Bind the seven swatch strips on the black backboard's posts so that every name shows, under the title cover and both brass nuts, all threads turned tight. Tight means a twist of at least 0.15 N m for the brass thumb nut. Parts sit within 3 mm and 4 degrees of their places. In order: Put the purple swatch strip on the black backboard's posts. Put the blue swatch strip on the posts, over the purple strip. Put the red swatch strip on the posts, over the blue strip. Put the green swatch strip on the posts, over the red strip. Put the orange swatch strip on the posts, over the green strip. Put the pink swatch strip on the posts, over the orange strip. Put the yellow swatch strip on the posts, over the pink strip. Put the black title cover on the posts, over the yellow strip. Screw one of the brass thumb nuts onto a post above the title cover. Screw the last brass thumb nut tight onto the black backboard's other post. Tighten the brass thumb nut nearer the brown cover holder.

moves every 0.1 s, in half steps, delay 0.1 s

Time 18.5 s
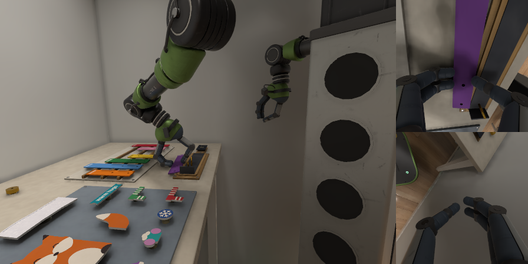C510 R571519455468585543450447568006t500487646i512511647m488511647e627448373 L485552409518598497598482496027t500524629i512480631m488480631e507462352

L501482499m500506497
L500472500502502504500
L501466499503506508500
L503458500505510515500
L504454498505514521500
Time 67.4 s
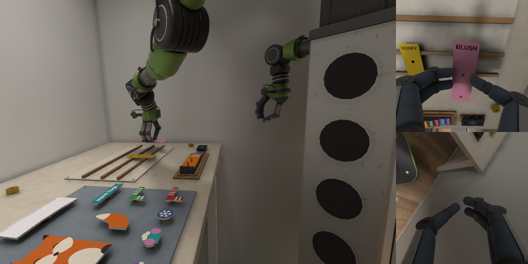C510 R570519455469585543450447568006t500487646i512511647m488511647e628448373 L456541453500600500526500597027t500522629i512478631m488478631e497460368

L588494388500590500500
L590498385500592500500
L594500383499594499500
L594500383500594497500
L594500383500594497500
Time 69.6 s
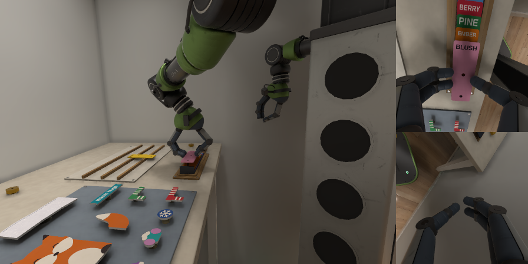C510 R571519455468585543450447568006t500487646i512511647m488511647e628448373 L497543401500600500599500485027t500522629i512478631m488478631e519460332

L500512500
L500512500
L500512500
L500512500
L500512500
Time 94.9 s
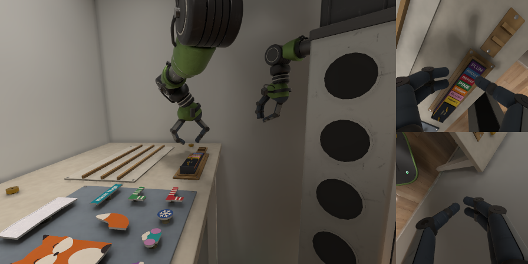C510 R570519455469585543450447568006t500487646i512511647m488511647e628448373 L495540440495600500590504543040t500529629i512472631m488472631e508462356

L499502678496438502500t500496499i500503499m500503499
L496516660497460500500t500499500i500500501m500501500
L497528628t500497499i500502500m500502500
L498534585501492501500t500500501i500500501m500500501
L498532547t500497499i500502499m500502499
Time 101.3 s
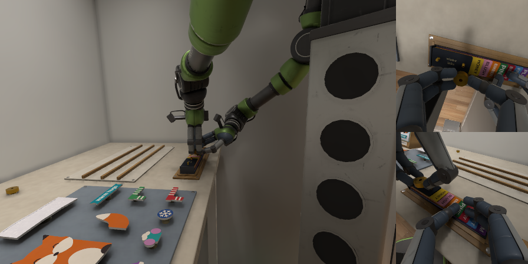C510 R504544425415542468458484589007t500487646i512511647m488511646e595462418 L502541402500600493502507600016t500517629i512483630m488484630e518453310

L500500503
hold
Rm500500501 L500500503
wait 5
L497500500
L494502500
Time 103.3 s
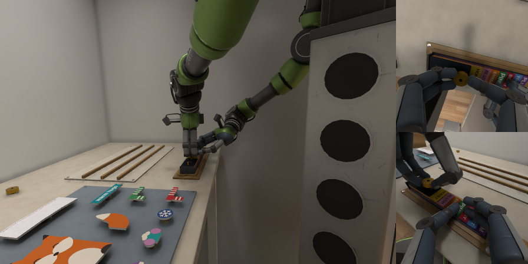C510 R504544425415542468458484589007t500487646i512511647m488511647e595462418 L498543403500600493502507600016t500517629i512483630m488484630e521454313

L500508500
hold
hold
hold
L500500500500506500500
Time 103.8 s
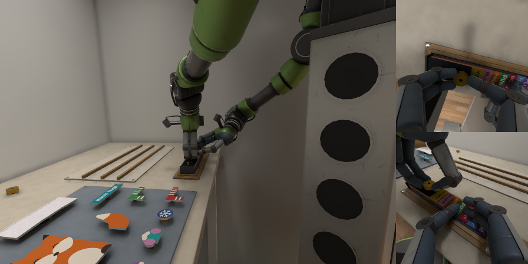C510 R504544425415542468458484589007t500487646i512511647m488511647e595462418 L498545403500600493502507600016t500517629i512483630m488484630e521454313

L501500499499532501500
L501500499499564501500
L501500499500594500500
L503500500501618499500
L503500500503634497500
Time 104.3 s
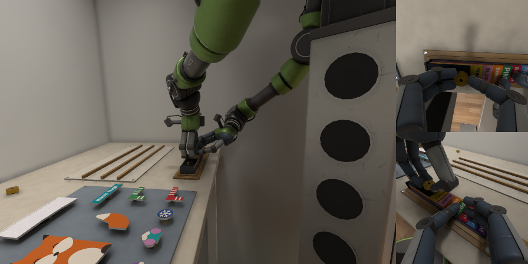C510 R504544425415542468458484589007t500487646i512511647m488511647e595462418 L498545403497600492529508595016t500517629i512484630m488484630e522455315

Rm500500499 L503500500503646497500
L503500500503650497500
L503500500500650497500
L503500500500650497500
Rm500500501 L501500499499650499500
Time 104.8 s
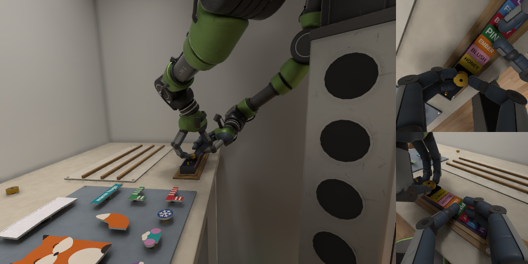C510 R504545425415542468458484589007t500487646i512511647m488512646e595462418 L498545402492600498595508531016t500517629i512484630m488484630e521458325

Rm500499501 L500500500499650499500
L500500500499650499500
L500500500499650499500
L500500500499650499500
L500500500499650501500
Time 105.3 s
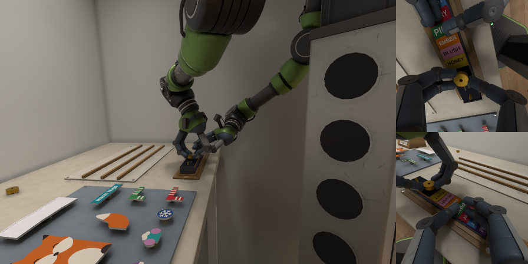C510 R504544425415542468458484589007t500487646i512511647m488511647e595462418 L498545402496600506568508427016t500517629i512484630m488484630e514461335

L500500500499650501500
L500500500499652501500
L500500500499652501500
L500500500500652503500
L499500501500652503500
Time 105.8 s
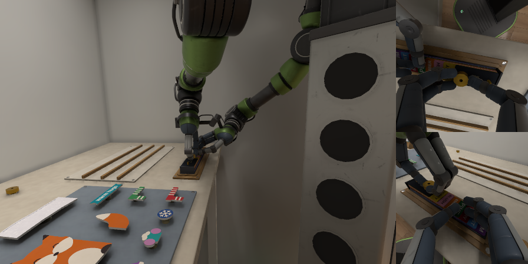C510 R504544425415542468458484589007t500487646i512511647m488511647e595462418 L498545402502600508482508402016t500517629i512484630m488484630e512461335

L499500501500652503500
L500500503500652503500
L501500501501652501500
L501500501501652501500
L501500501503654503500
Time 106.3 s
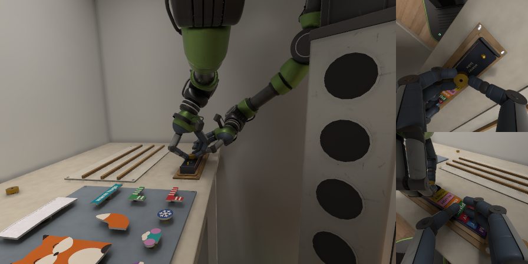C510 R504544425415542468458484589007t500487646i512511647m488511647e595462418 L498545402508600502407508465016t500517629i512484630m488484629e509459327

L501500501503654503500
L501500501504650501500
L501500501504636501500
Rm500500501 L501500501506624500500
L501498501504600501500
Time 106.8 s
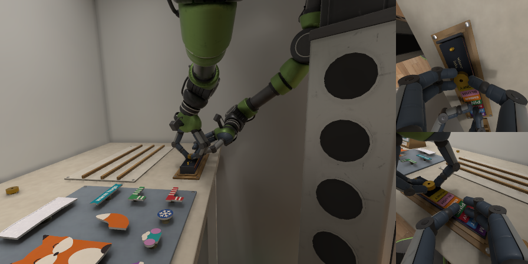C510 R504544425415542468458484589007t500487646i512511647m488511647e595462418 L498545402507600494421509561016t500517629i512484629m488484629e511456315

L500498503506564503500
hold
hold
hold
hold
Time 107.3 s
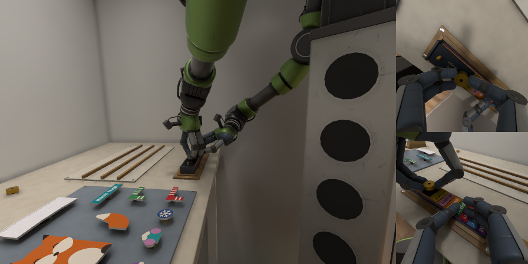C510 R504544425415542468458484589007t500487646i512511647m488511647e595462418 L498545403503600493455507589016t500517629i512484630m488484630e514454312

Rm500500499 L501500501501500499500
hold
hold
hold
Lt500496498i500503499m500502499
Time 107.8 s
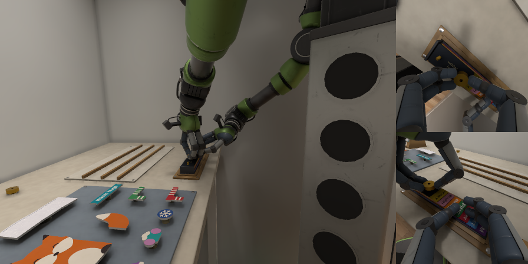C510 R504545425415542468458484589007t500487646i512511647m488512646e595462418 L498545403504600494455507589017t500517629i512484630m488484630e515454312

Rm500499501 Lt500499500i500501500m500501500
Lt500501500i500499500m500499500
L500500500t500503500i500498500m500497500
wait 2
L501500499499486499500i500499500
L501500499499454499500
L500498500499424499500
L497498500499396501500
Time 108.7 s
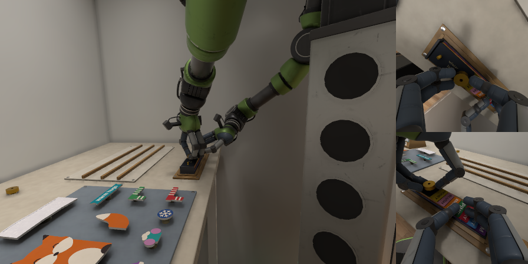C510 R504544425415542468458484589007t500487646i512511647m488512647e595462418 L498545403505600494449508585022t500520629i512481630m488481630e514455312

L497498500500376503500
Rm500499500 L497496500500362503500
L496496502500354503500
L497496500500350503500
L499496499497350503500
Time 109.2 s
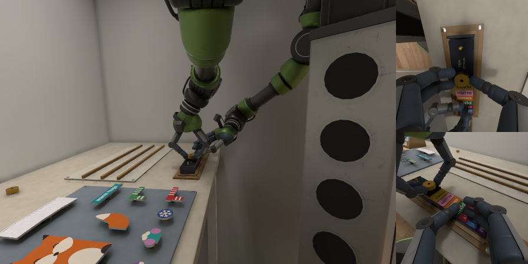C510 R504544425415542468458484589007t500487646i512511647m488511647e595462418 L498545402509600499402509520023t500521629i512481630m488481630e509457319

L501496499497350503500
L501496499497350500500
L501498499497350500500m500499500
L501498499497350500500
L501498499497350500500
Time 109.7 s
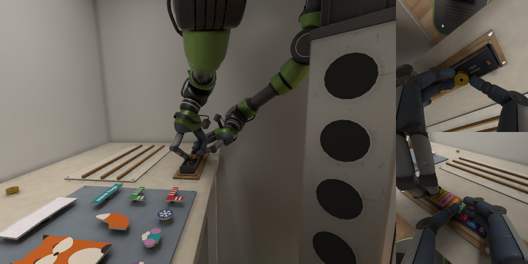C510 R504544425415542468458484589007t500487646i512511647m488511647e595462418 L498545402505600507441508420023t500521629i512481630m488480630e511461332

L501498499497350500500
L501500499499350499500
L501500499499350499500
L501500499499350499500
L501498499497350497500
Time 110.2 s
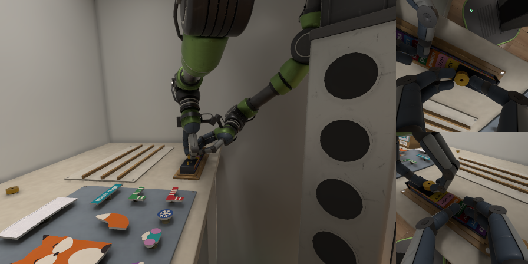C510 R504544425415542468458484589007t500487646i512511647m488511647e595462418 L498545403498600508529508405023t500521629i512481630m488480630e513461335

L501498499497350497500
L503498500499350499500
L503498500499350499500
L503500500499350499500
L501500499499350499500
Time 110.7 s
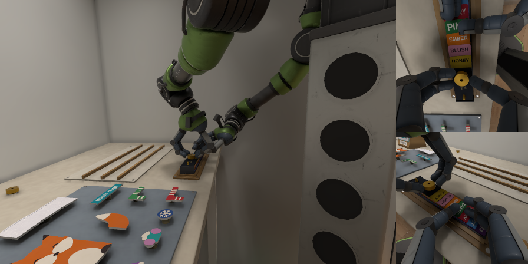C510 R504544425415542468458484589007t500487646i512511647m488511647e595462418 L498544403493600502597507476023t500521629i512481630m488480630e518460331

L500500500500350500500
L500498500501350499500
L500498500501350499500
L500498500503358500500t500495500i500504500m500504500
L500500500501372501500
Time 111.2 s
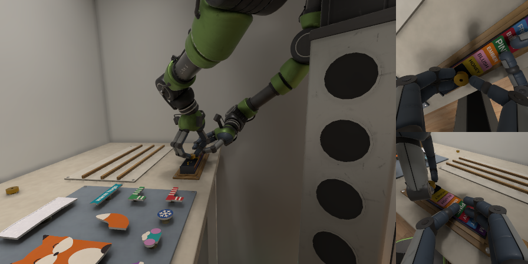C510 R504544425415542468458484589007t500487646i512511647m488511647e595462418 L498545403496600493562508578023t500520629i512481630m488480630e523456319

L501498501501384501500t500500501i500504500m500504500
L500498503503416500500t500501500i500504501m500504501
L500498503504452501500i500499500m500501500
Lt500495497i500501499
Lt500492496i500503498m500502498
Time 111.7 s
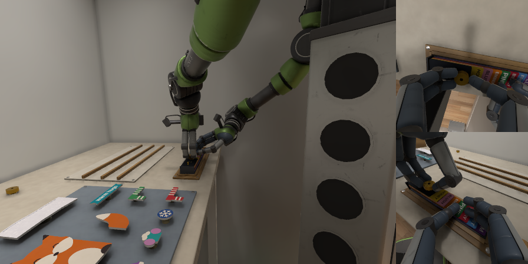C510 R504544425415542468458484589007t500487646i512511647m488511647e595462418 L498544403500600492506508600019t500520630i512484631m488484631e521454314

L501500501500524500500t500491496i500505498m500505498
L503500500499558501500t500494498
L503500500500588500500t500496498i500504498m500504498
L503500500501614499500
L503500500501632499500t500495498
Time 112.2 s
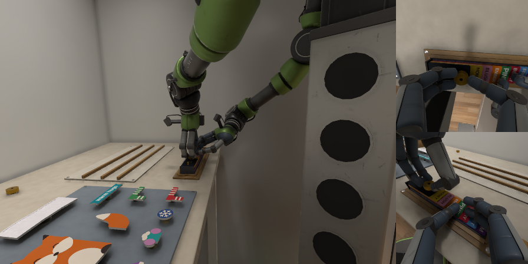C510 R504544425415542468458484589007t500487646i512511647m488511647e595462418 L498544403498600492526508596017t500517629i512484631m488484631e522455315

L503500500503644497500i500504498m500504498
L503500500503650497500t500494497i500505498
L503500500501650496500
L501500499500652497500
L501500499500650497500
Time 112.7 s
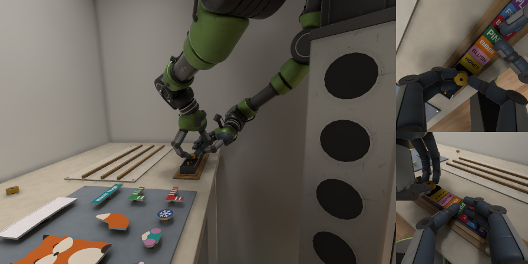C510 R504544425415542468458484589007t500487646i512511647m488511647e595462418 L498544403493600498594508534017t500517629i512484630m488484630e522458325

L501500499499650499500
L500500497499650499500
L500500497499652499500
L499500499499652499500
L499500499499650499500
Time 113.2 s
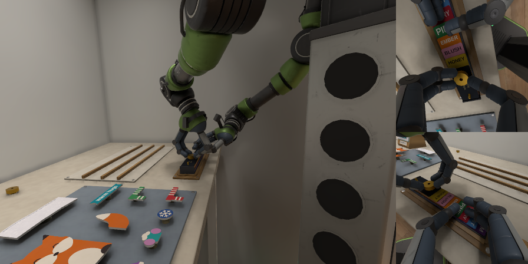C510 R504544425415542468458484589007t500487646i512511647m488511647e595462418 L498545402494600505577508437017t500517629i512484630m488484630e515461333

L499500499497650500500
L499500499499650501500
L499500499499650501500
L499500501500652500500
L499500501499652501500
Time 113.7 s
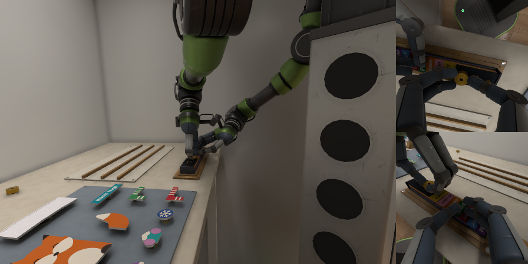C510 R504544425415542468458484589007t500487646i512511647m488511647e595462418 L498545402501600508485508402017t500517629i512484630m488484630e512461334

L499500501499652501500
L499500501499650501500
L499500501499650501500t500494498i500506497m500505497
L499500501501650501500
L500500503501652501500
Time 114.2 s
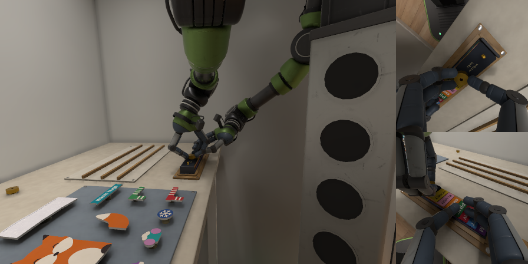C510 R504544425415542468458484589007t500487646i512511647m488511647e595462418 L498545402508600502404508473017t500518629i512484630m488484630e509459324

L500500503501652501500
L500500503501644501500
L500498503503604503500
L500498503503560503500
hold
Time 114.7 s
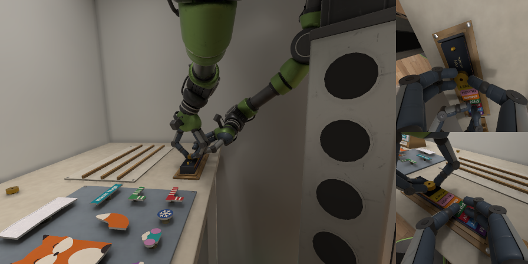C510 R504544425415542468458484589007t500487646i512511647m488511647e595462418 L498545403507600495418509556017t500517629i512484630m488484630e510456315

Rm500499500
Rm500499500
Rm500499500
Rm500499500
Rm500500501 Lt500497499i500504498m500504498
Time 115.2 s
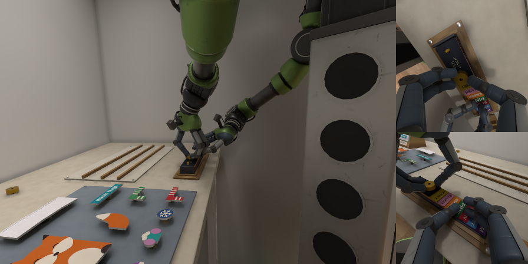C510 R504544425415542468458484589007t500487646i512511647m488511647e595462418 L498544403505600495425507566017t500518630i512483631m488483630e511455314

Rm500500501 Lt500499500i500501500m500501500
Rm500499500 Lt500501500i500499500m500499500
Rm500500499 Lt500503500i500497500m500497500
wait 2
Rm500500501 L501500499500486500500
L500500497500448500500
L500500497500408500500
L499500499500380500500
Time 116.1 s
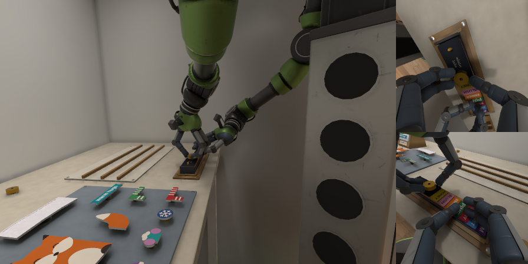C510 R504544425415542468458484589007t500487646i512511647m488512646e595462418 L498545403507600497412508547023t500521630i512481631m488480630e510456316

L499500499499368501500
Rm500499501 L499500499499362501500
L499500499499360501500
L501498499497360500500
L501498499497360500500
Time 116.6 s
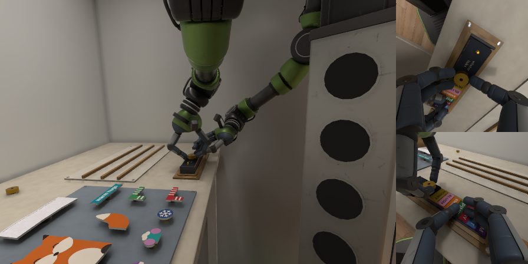C510 R504544425415542468458484589006t500487646i512511647m488511647e595462418 L498545402507600503406508466023t500521630i512481631m488480630e509459324

L501498499497360500500i500499500
L500500497497362500500
L500500497497362500500
L501498499497362500500
L501498499497360500500
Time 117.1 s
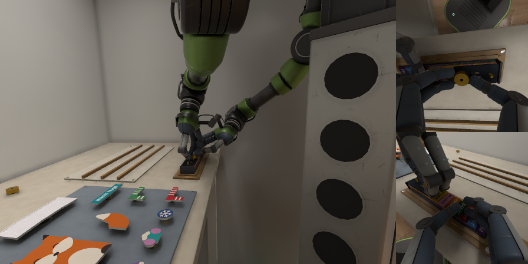C510 R504544425415542468458484589006t500487646i512511647m488511647e595462418 L498545402502600508474508404024t500521630i512480631m488480630e511461333

Rm500501500 L501498499499360499500
L501500499499360499500
L501500499499360499500
L501500499499360499500
L503498500499360499500
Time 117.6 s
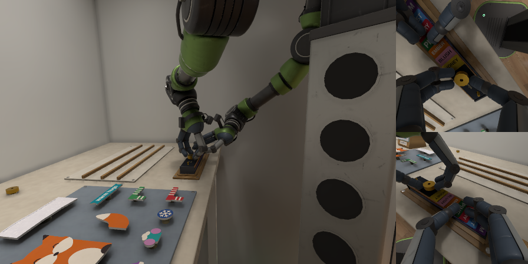C510 R504544425415542468458484589007t500487646i512511647m488512647e595462418 L498545403495600506564508424024t500521630i512480631m488480630e514461335

L503498500499360499500
L503498500499360499500
L500498500499360499500
L500500500501360499500
Rm500499500 L500500500501360499500
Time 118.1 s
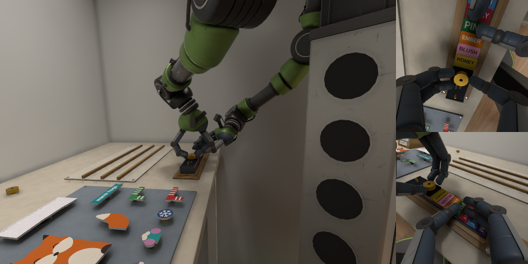C510 R504544425415542468458484589007t500487646i512511647m488512647e595462418 L498545403493600499599507510024t500521630i512480631m488480630e519460329

L501500501501360499500
L500498500500362500500
L500498500500364500500t500495500i500505500m500505500
L500498500501374501500
L501498501503382500500t500499500i500505500
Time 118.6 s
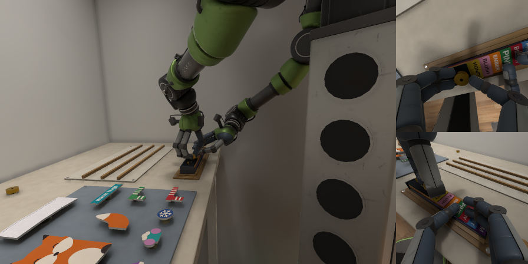C510 R504544425415542468458484589007t500487646i512511647m488512646e595462418 L498545402497600492549508587020t500519630i512482631m488482630e523456319

L501500501503410500500t500501499i500505500m500499500
L500500503503444500500t500496498i500501499m500501499
Lt500493496i500502498m500503498
Lt500491496i500504498m500506498
L501500501501518501500t500493497i500504498m500505498
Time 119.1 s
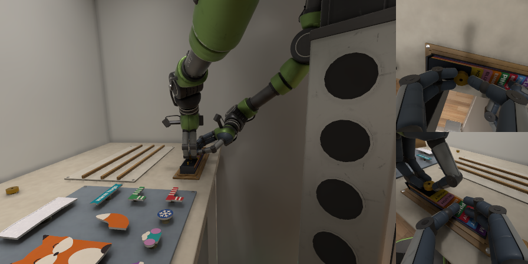C510 R504544425415542468458484589007t500487646i512511647m488511646e595462418 L498545403501600493503507600017t500517629i512484631m488483630e521454314

L503498500500552500500
L503500500500582500500
L503500500501608499500i500505497m500505498
L503500500503628500500m500506497
L503498500504642498500
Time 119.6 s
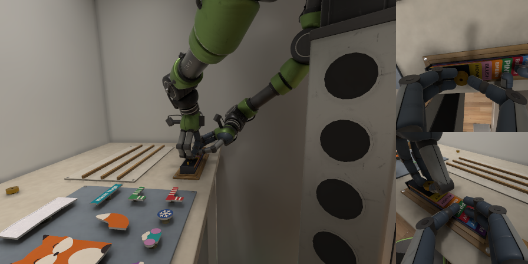C510 R504544425415542468458484589007t500487646i512511647m488511646e595462418 L498545403497600492546508589016t500517629i512484631m488484630e523455317

L503498500503648497500
Rm500499501 L503498500503650497500m500505498
L501498499500652497500
L501498499500652497500
L501498499499652499500
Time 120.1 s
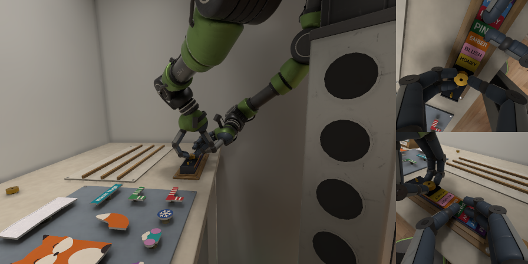C510 R504544425415542468458484589006t500487646i512511647m488511647e595462418 L498545402492600501600508497016t500517629i512484630m488484630e519459329

L500498497499650499500
L500498497499650499500
Rm500501500 L499498499499650499500
L499498499499650499500
L499498499499650499500
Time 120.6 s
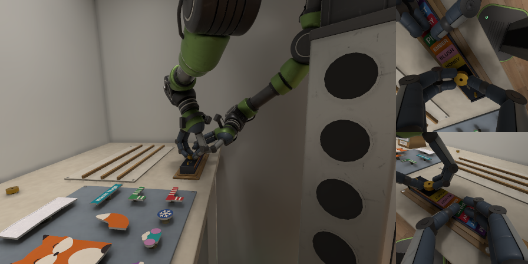C510 R504544425415542468458484589007t500487646i512511647m488511647e595462418 L498545402496600507557508418016t500517629i512484630m488484630e514461334

L500498500499650499500
L500500500500650500500
Rm500499500 L500500500499650501500
L500498500499652501500
L499498501499652501500
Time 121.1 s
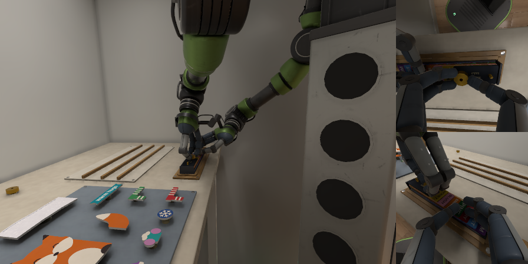C510 R504544425415542468458484589007t500487646i512511647m488512647e595462418 L498545402504600507450508414016t500517629i512484630m488484630e511461332

L499498501500652500500
L499498501501652501500
L500498503501652501500
L500498503501652501500
L500498503501650501500
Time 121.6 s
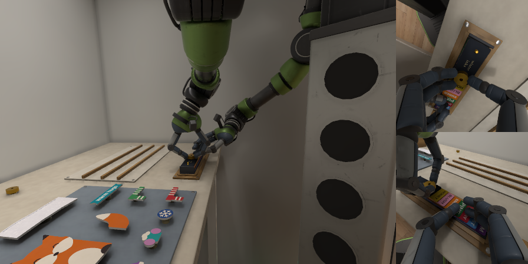C510 R504544425415542468458484589007t500487646i512511647m488512646e595462418 L498545402509600501401509490016t500517629i512484630m488484630e509459324

L500498503501648501500
L500498503503612503500
L500498503503568503500
L500498503503530503500
Li500506497m500506496
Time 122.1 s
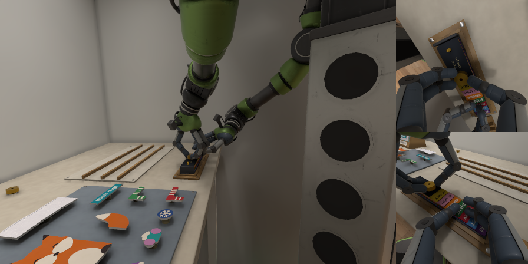C510 R504544425415542468458484589007t500487646i512511647m488512646e595462418 L498545403506600495423508563016t500517629i512484631m488484631e511456315

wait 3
Lt500495498i500505497m500505497
Lt500498499i500502499m500502499
Lt500501500i500499500m500499500
Lt500502500i500498500m500498500
Rm500498501 Lt500503500i500497500m500497500
L501500499
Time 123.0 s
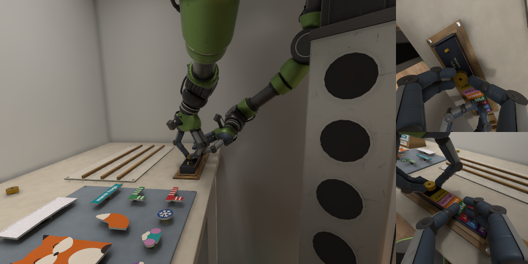C510 R504544425415542468458484589007t500487646i512511647m488511647e595462418 L498545403506600496425507565021t500519630i512481631m488481631e511455314

Lm500499500
Rm500499500
L501500499500496500500
L501500499500462500500
L500500497499420499500
L499500499500386500500
L499500499499370501500
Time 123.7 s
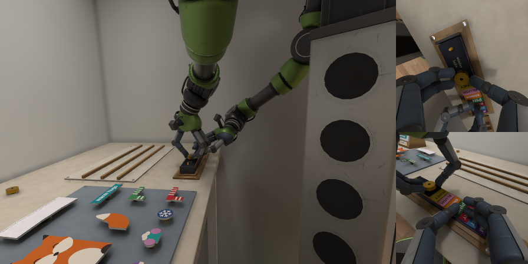C510 R504544425415542468458483589006t500487646i512511647m488511647e595462418 L498545403507600497415508552023t500520630i512480631m488480631e510456315

L497500500499362501500t500501500
L499498499499360501500
L500498500499360501500
L501498499497360500500
Rm500500499 L501498499497360500500
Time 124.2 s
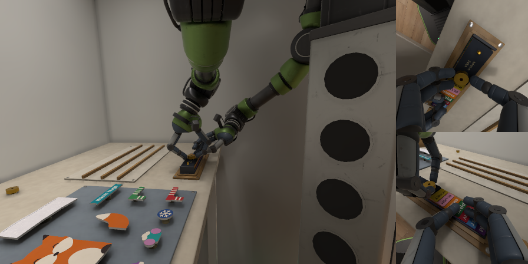C510 R504544425415542468458484589006t500487646i512511647m488511647e595462418 L498545402507600504408508463024t500521630i512480631m488480631e509459326

L500500497497362500500
L500498497497362500500
L501500499496362499500
L501498499496360499500
L501498499497360500500
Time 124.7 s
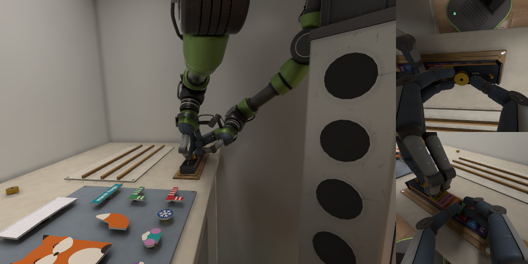C510 R504545425415542468458484589007t500487646i512511647m488511646e595462418 L498545402502600508478508403024t500521630i512480631m488480631e512461334

Rm500500501 L501498499497360500500
L503500497499360499500
L501500499499360499500
L501500499499360499500
L503498500499360499500
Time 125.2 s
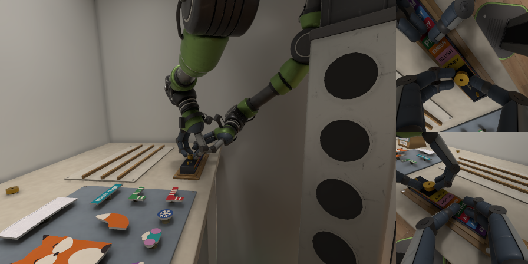C510 R504544425415542468458484589007t500487646i512511647m488511646e595462418 L498545403495600506567507426024t500521630i512480631m488480631e514461335

L503498500499360499500
Rm500500501 L503498500500360500500
L501500501500360500500
L501498501501360499500
L500500500501360499500
